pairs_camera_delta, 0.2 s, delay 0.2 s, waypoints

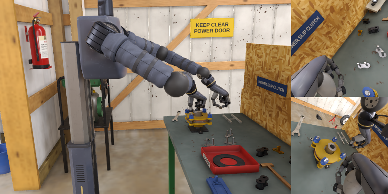R 265 82 1350, 2 97 24, 75 -17 64, 5, tips 18 32 107, 18 59 109, 7 44 65, -10 42 57, -22 42 52. L 430 61 1441, 4 97 24, -94 -4 32, 5, tips 18 -32 107, 18 -59 108, 6 -45 65, -10 -42 58, -22 -41 53. Base. Camera 553, -3 -97 -24

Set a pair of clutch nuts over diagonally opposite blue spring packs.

R: position x=+0 y=-10 z=+39 rotation rx=-0.2 ry=-17.3 rz=-4.4 grip=-5 thumb thumb_x=+1 thumb_y=+4 thumb_z=-2 index index_x=+1 index_y=-5 index_z=-3 middle middle_x=+0 middle_y=+0 middle_z=+1 ring ring_x=+0 ring_y=+0 ring_z=+0 little little_x=+1 little_y=-1 little_z=+1 | L: position x=-50 y=-20 z=+46 rotation rx=-0.1 ry=+1.5 rz=+0.8 grip=-5 thumb thumb_x=-1 thumb_y=-4 thumb_z=-2 index index_x=+1 index_y=+6 index_z=-3 middle middle_x=+0 middle_y=+0 middle_z=+0 ring ring_x=+0 ring_y=+0 ring_z=+0 little little_x=+1 little_y=+0 little_z=+0 | base forward=+0 left=+0 turn_left=+0.0
